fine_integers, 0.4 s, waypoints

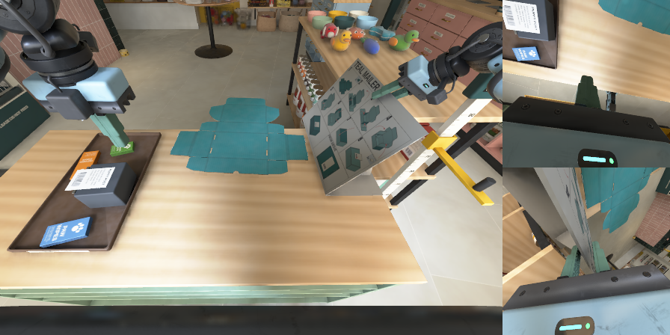R 711 -381 243, 47 45 -76, -1 87 50, 24. L 462 245 301, 2 1 -100, -1 -100 -1, 0. Base. Head 0 50. Camera 197 0 538, 64 0 -77, 0 -100 0
71065,-38124,24290,1645,25725,6935,2377,46181,24527,30134,-31294,190,-315,0,0,0,0,-1,8794

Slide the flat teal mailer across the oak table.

70821,-36244,30693,-1701,25873,5953,2377,51255,22528,24906,-31704,117,-1394,0,-9,10,-2,17,8785
